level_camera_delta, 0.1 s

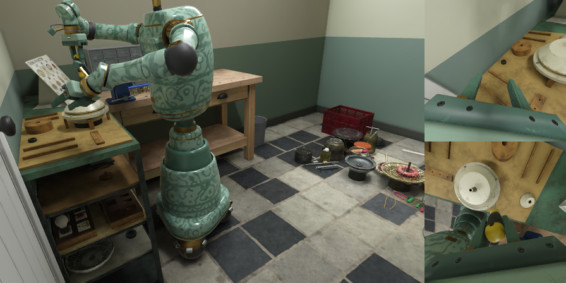R -614 142 1229, -2 100 -2, -90 -1 44, 32. L -534 244 883, -87 47 12, 34 41 85, 56. Base. Camera 1237, -2 42 91, 100 5 0

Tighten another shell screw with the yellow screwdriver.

R528503500500447499468 L500500500500500500500
